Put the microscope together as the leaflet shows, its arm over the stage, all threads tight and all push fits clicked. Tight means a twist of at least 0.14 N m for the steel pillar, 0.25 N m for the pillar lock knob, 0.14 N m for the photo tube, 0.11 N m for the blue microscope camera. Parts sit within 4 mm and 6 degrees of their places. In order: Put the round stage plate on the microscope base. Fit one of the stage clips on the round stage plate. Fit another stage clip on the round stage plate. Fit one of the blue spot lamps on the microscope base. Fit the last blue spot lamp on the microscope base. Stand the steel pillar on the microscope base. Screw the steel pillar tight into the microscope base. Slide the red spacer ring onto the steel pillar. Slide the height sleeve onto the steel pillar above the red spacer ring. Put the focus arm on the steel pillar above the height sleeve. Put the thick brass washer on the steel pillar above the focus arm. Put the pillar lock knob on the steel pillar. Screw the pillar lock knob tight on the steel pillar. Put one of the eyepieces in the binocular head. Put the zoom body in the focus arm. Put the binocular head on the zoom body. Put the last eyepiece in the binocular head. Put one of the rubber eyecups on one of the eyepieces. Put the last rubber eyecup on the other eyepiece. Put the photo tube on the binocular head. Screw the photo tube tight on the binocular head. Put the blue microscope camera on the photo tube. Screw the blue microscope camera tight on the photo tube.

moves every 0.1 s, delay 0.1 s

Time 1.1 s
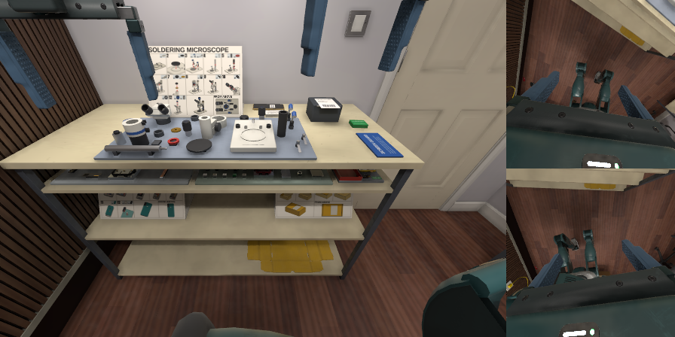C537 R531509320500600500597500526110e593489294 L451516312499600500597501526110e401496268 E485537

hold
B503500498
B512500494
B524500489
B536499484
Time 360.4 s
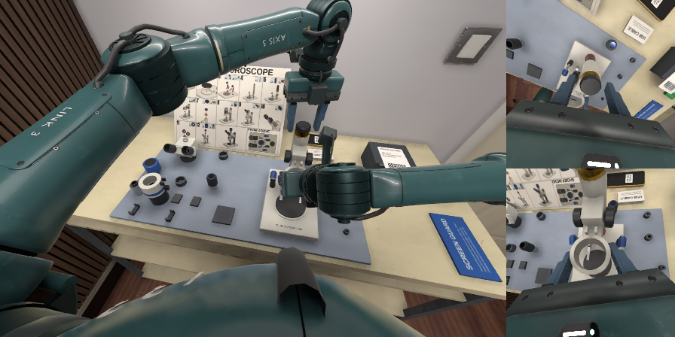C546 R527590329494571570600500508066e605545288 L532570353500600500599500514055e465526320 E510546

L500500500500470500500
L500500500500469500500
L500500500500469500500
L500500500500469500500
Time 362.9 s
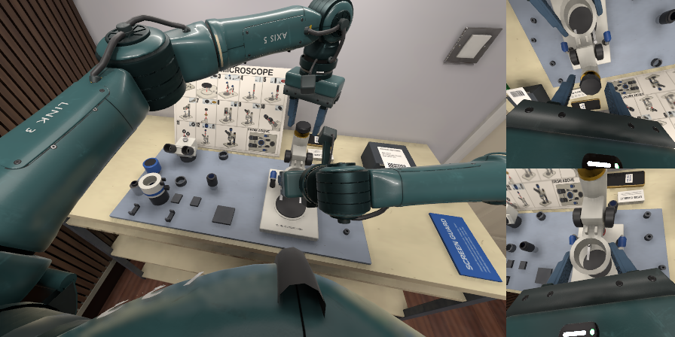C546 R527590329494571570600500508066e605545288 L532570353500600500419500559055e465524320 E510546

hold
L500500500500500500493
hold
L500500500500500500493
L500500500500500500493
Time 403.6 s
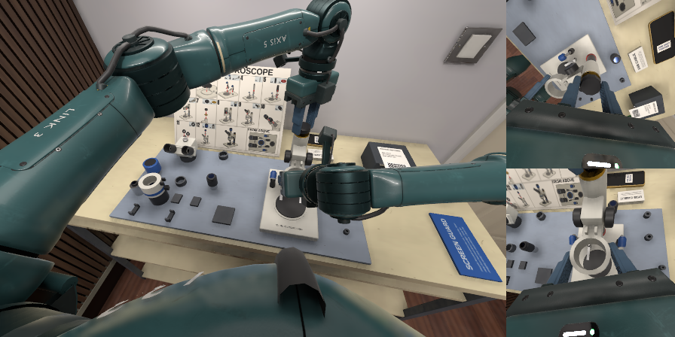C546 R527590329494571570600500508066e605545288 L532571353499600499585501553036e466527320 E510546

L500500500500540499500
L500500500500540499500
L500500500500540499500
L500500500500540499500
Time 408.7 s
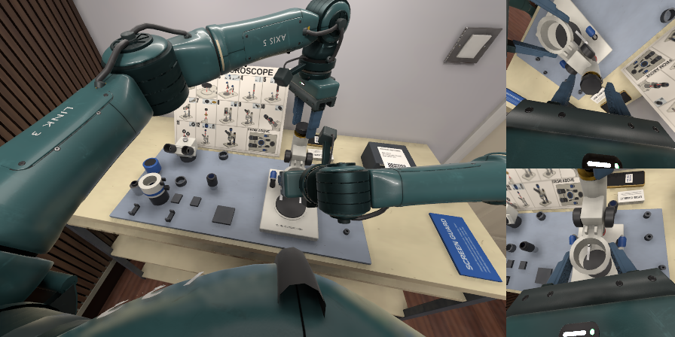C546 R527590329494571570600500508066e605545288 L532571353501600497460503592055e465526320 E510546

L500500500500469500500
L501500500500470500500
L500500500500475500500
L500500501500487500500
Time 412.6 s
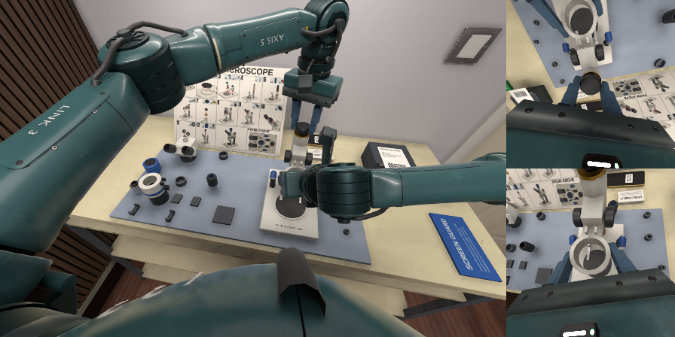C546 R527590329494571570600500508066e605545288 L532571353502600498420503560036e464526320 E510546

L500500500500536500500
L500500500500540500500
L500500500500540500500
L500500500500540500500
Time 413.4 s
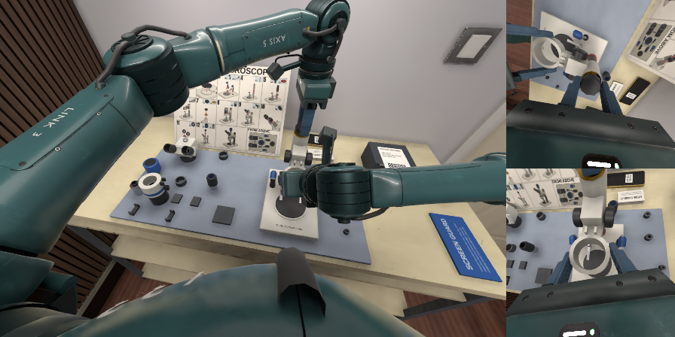C546 R527590329494571570600500508066e605545288 L532571353500600497511503599036e465527320 E510546

L500500500501540500500
L500500500500541500500
L500500500500536499500
L500500500500525499500
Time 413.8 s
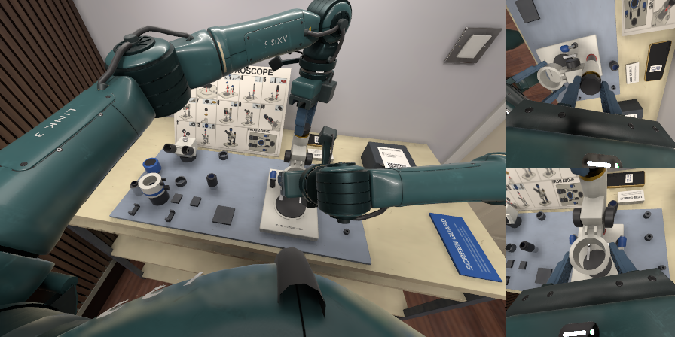C546 R527590329494571570600500508066e605545288 L532571353499600498565502576036e466527320 E510546

L500500500500517500500
L500500500500514500500
L500500500500514500500
L500500500500514500500
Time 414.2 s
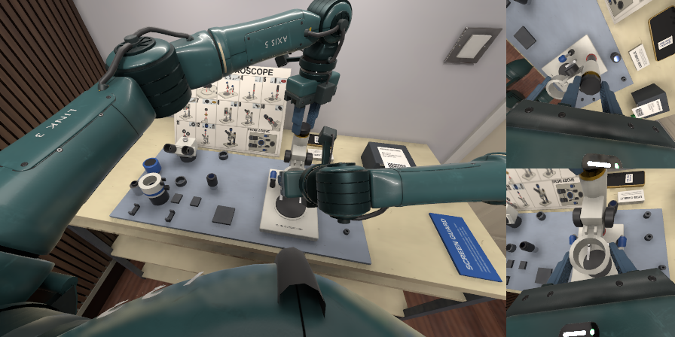C546 R527590329494571570600500508066e605545288 L532571353499600498585502553036e466527320 E510546

L500500500500514500500
L500500500500514500500
L500500500500514500500
L500500500500495500500
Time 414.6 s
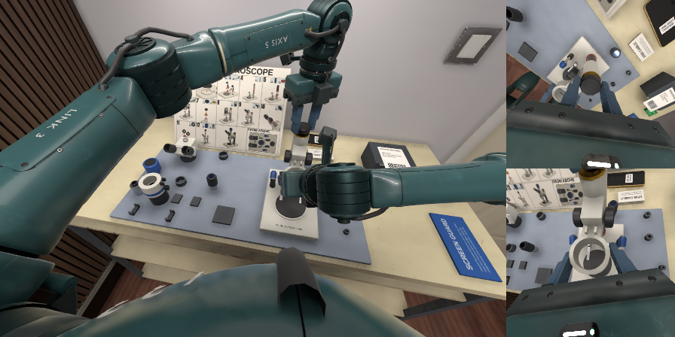C546 R527590329494571570600500508066e605545288 L532571353498600498593502536037e466527320 E510546

hold
hold
hold
hold
L500500500500500500519
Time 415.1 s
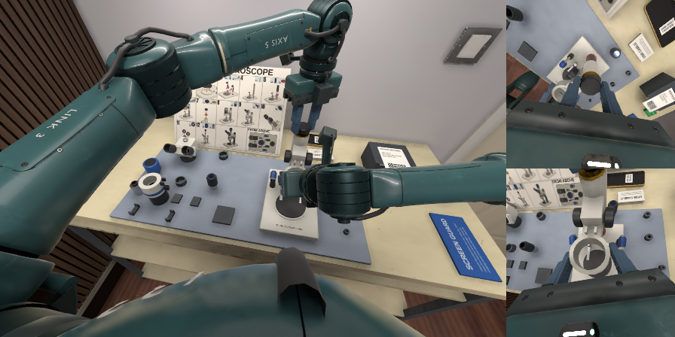C546 R527590329494571570600500508066e605545288 L532571353498600498592502539036e466527320 E510546

hold
hold
hold
hold
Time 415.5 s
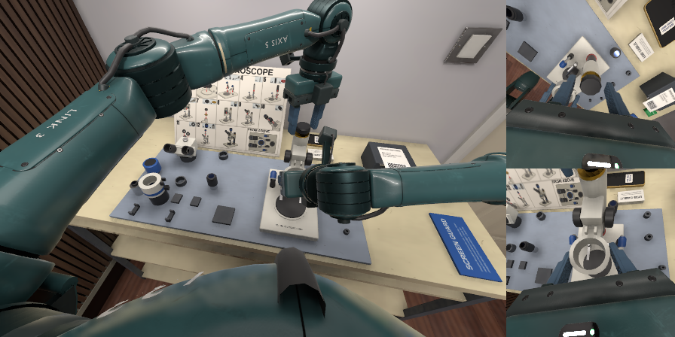C546 R527590329494571570600500508066e605545288 L532571353498600498592502539055e466527320 E510546

hold
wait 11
L500500500500493500500
L500500500500481500500
L500500500500472500500
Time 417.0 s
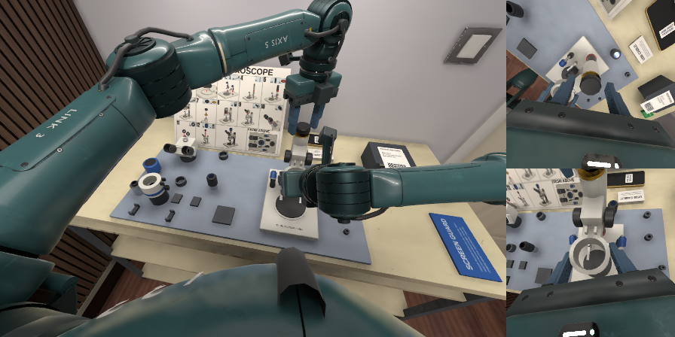C546 R527590329494571570600500508066e605545288 L532571353499600498589502546055e466527320 E510546

L500500499500469500500
L500500499500469500500
L500500500500469500500
L501500500499470500500
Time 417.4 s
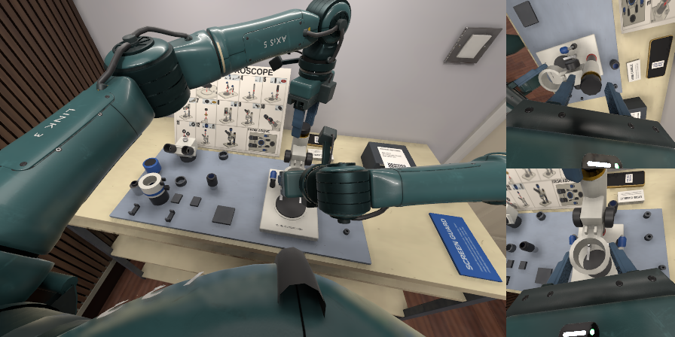C546 R527590329494571570600500508066e605545288 L532571353499600498559502581055e466527320 E510546

L501500499499470500500
L500500499500469501500
L500500500500476501500
L500500500500488500500
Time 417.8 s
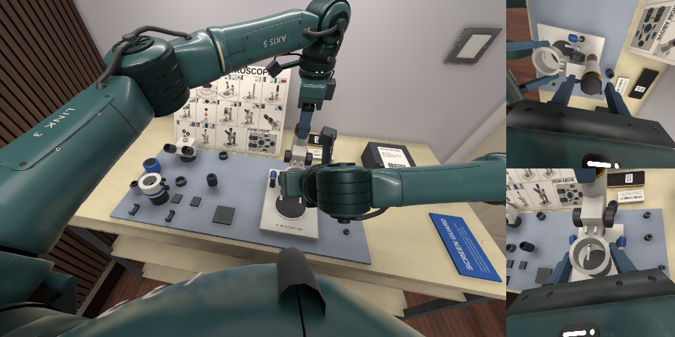C546 R527590329494571570600500508066e605545288 L532571353500600497518503598055e466527320 E510546

hold
L500500501
hold
hold
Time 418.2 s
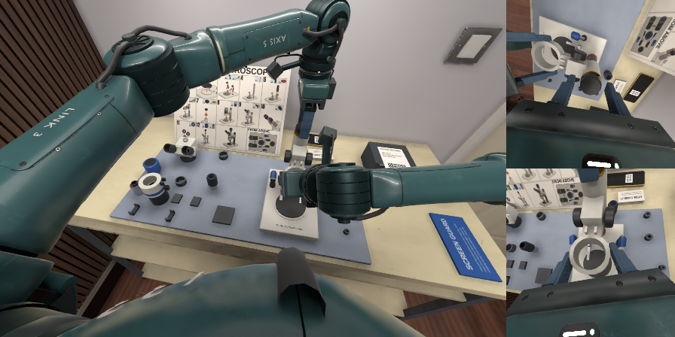C546 R527590329494571570600500508066e605545288 L532571353500600497512503599055e466527320 E510546

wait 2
L500500500500500500493
hold
L500500500500500500493
hold
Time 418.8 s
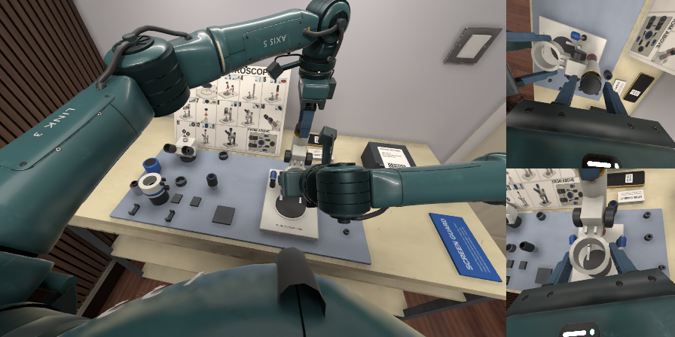C546 R527590329494571570600500508066e605545288 L532571353500600497512503599048e466527320 E510546

L500500500500500500493
hold
L500500500500500500493
hold
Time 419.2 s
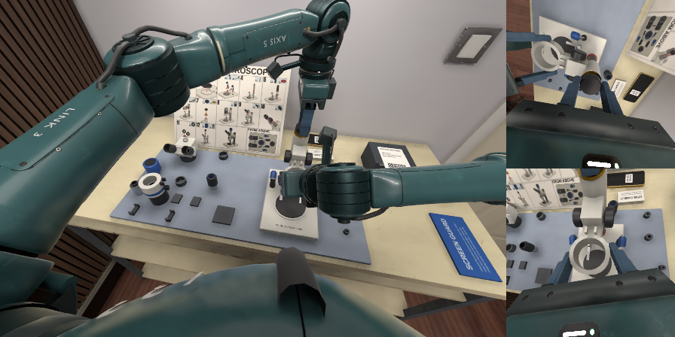C546 R527590329494571570600500508066e605545288 L532571353500600497512503599037e466527320 E510546

L500500500500500500493
L500500500500500500504
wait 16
L500500500500503500500
L500500500500507500500
L500500500500510500500
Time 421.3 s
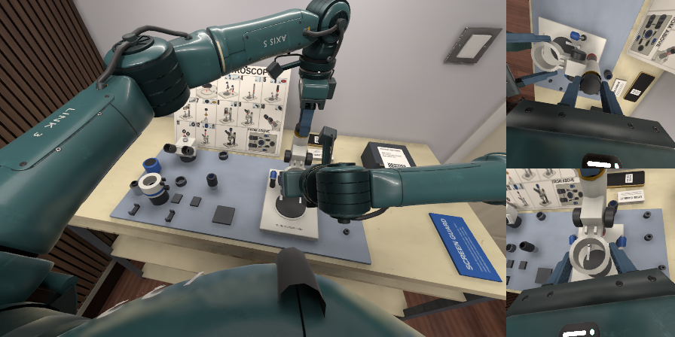C546 R527590329494571570600500508066e605545288 L532571353500600497515503599037e466527320 E510546

L499500500500510500500
L500500500500507500500
L500500500500505500500
L501500500500505500500
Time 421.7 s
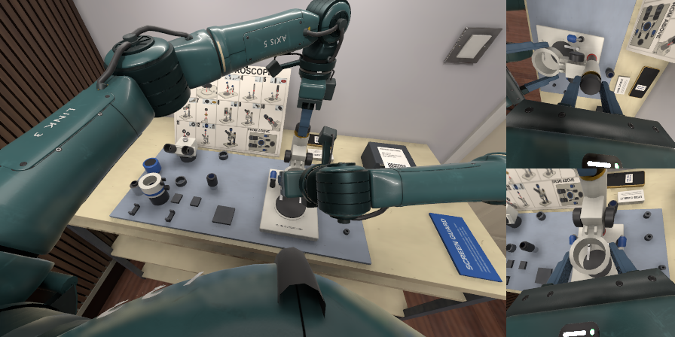C546 R527590329494571570600500508066e605545288 L532571353500600497525503597036e466527320 E510546

L501500500500505500500
L500500499500505500500
L500500499500504500500
L500500500500499500500
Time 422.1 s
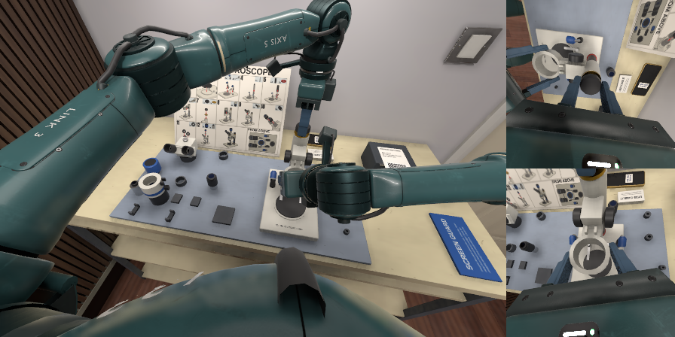C546 R527590329494571570600500508066e605545288 L532571353500600497531503595036e466527320 E510546

hold
hold
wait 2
L500500500500499500519
hold
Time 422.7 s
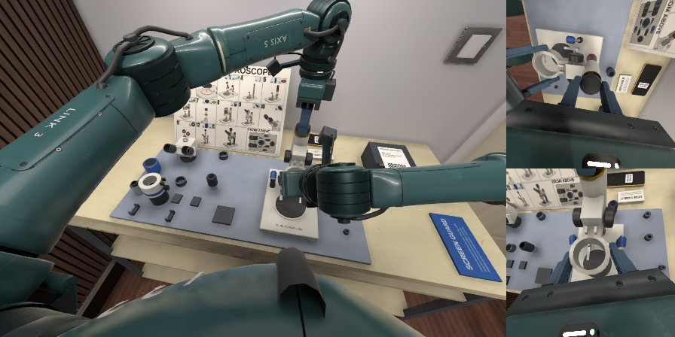C546 R527590329494571570600500508066e605545288 L532571353500600497530503595036e466527320 E510546

hold
L500500500500500500500
hold
hold
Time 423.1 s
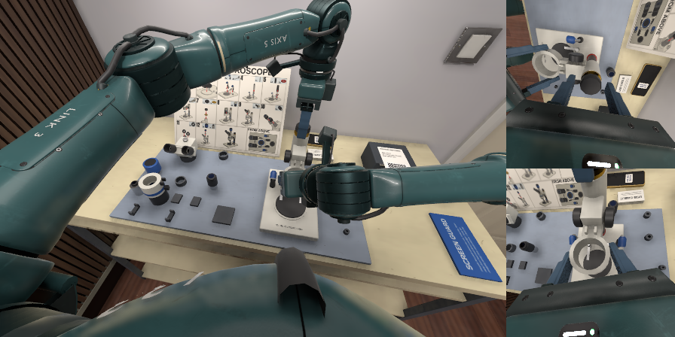C546 R527590329494571570600500508066e605545288 L532571353500600497530503595055e466527320 E510546

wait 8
R500495499500500500512 L496498501
R501489499 L492496503
R501482498 L487494504501499500500
R502478497 L483493504501499500519
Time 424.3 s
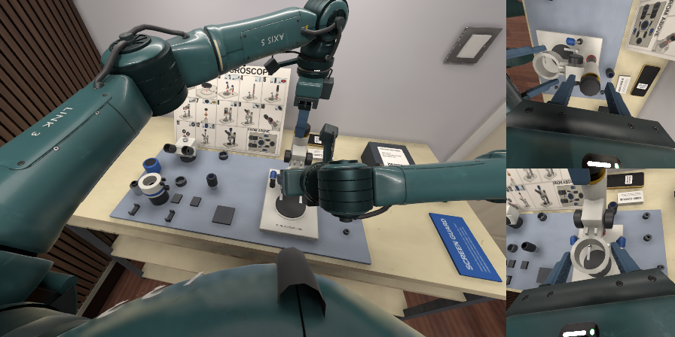C546 R527587329494571570600501508077e605544288 L530570353500600497530503595055e464526320 E510546

R507477498498503500500 L478491505501499500500
R514479501495506501500 L474491504501498500500
R524486506492509501500 L470495500501497500500
R531492509490512501500 L467499495500497500500
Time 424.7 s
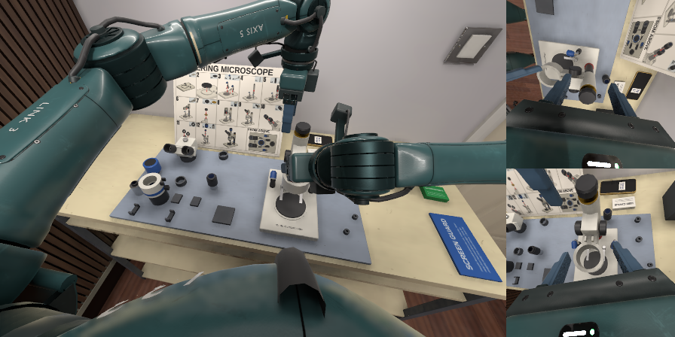C546 R530578329497573568600501504078e607538287 L521567355500600499528501596074e455525322 E510546

R533494511489513501500 L465503492500497500500
R533494511489514501500 L465505492500497500500
R534495510489514501500 L465505492500496500500
R533496509490514502468 L464505492499496501500
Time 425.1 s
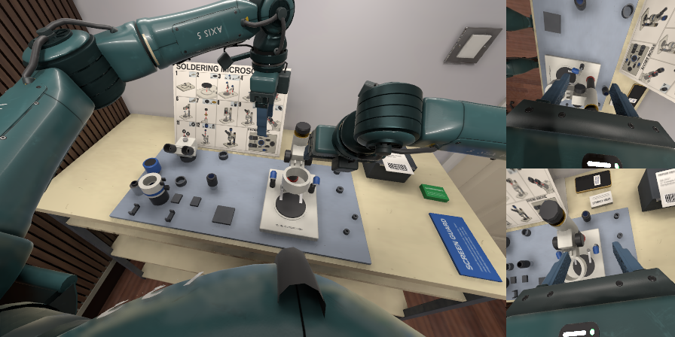C546 R544575333507583555599502485078e612535282 L506567353500600500523500597074e438526322 E510546

R528498510490514502500 L464505491499496501500
R521499512491514503500 L465505491499496500500
R511501515492515503500 L466505492499496500500
R503504518493515504500 L466505492500496500500
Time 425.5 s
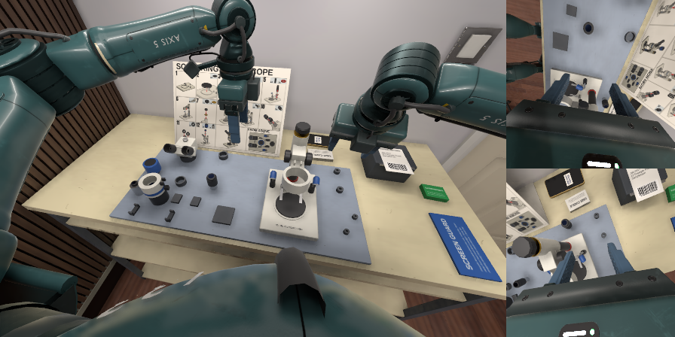C546 R556574337514591540593502464057e614534280 L491569349500600500517500598074e423528320 E510546

R497505520494515505500 L466504493500497500500
R494505520495515505500 L466503494499497500500
R494505521495516505500 L466503494499496501500
R495506521495516506500 L465503493500496501500
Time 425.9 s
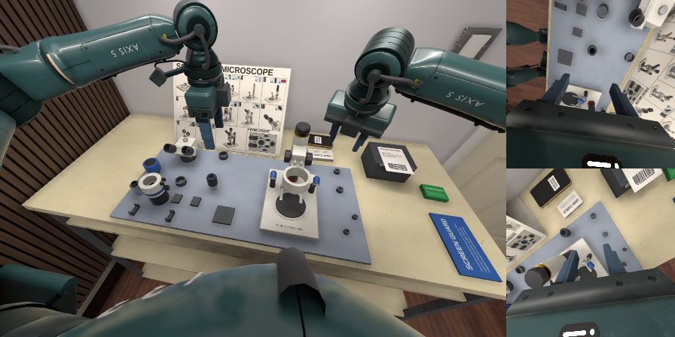C546 R556576346515595528582504443046e607535286 L476571346500600500512500599074e409530314 E510546

R495506521495516506500 L465504494500496500500
R495506520495515505500 L464506494500496500500
R494506520495515505500 L465510494500497500500
R494505519495516506500 L467513493500497500500
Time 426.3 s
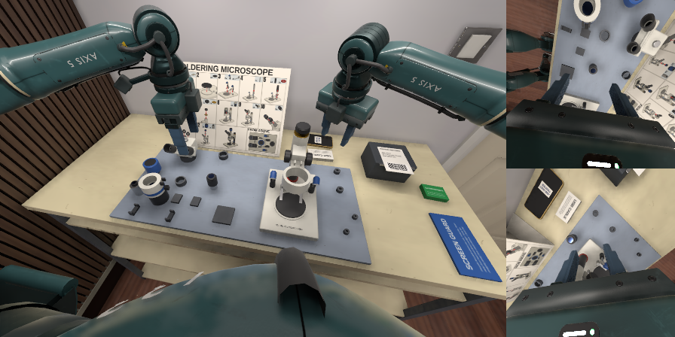C546 R553578355512598516566504425046e599536293 L461573343500600500506500600074e396532306 E510546

R493505519495516506500 L470516493499497500500
R493507520495515505500 L471519493499496501500
R491512519495513505500 L472520493500496501500e481504478
R491518517497512504500 L472520492500497500500
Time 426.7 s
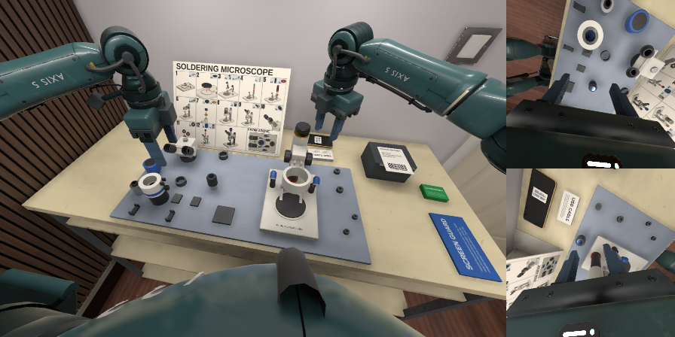C546 R551581363506600505546502411046e588537298 L447580340500600499501501600074e386536297 E510546

R490528513498510503500 L472520492500497500500
R490536510499507503500 L473522493500497500500
R490538507500504502500 L477523496500497500500
R492536504500503501500 L483523497
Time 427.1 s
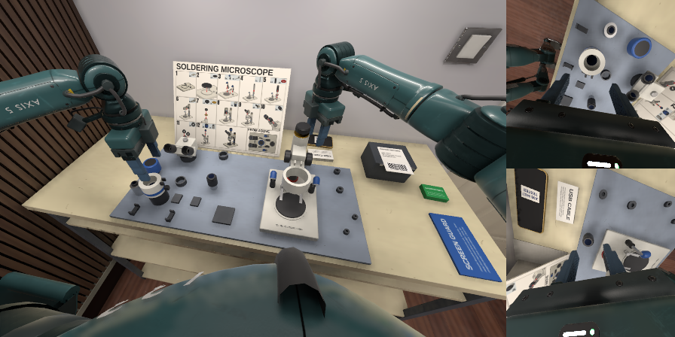C546 R546592369501600500532500405046e578542301 L435589337500600500496500600074e379538287 E510546

R495531502 L491522498
R497527501 L498521499
R499521500 L501516500
R501516500 L500511501
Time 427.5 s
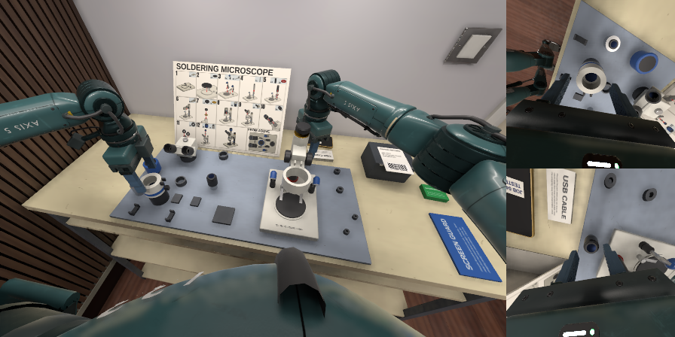C546 R544606370500600500530500405046e574549302 L431599336500600500495500600074e377540283 E510546

R501508500 L499506501
hold
hold
hold
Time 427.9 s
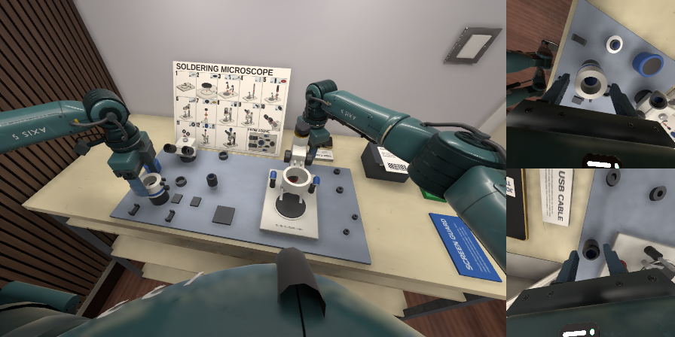C546 R544611370500600500530500405046e574551301 L430602336500600500495500600074e377541284 E510546

R501502500 L501503500
R501505499 L501506500
R501507499 L501508500500499500500
R502507499 L501508501
R502507499 L501508501
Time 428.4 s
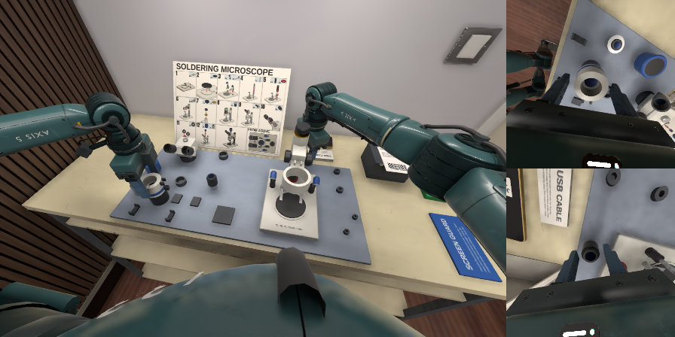C546 R544612370500600500530500405046e575552301 L431604336500600500494500600074e377542284 E510546

R501506500 L501507501
L501504501
R500501500
hold
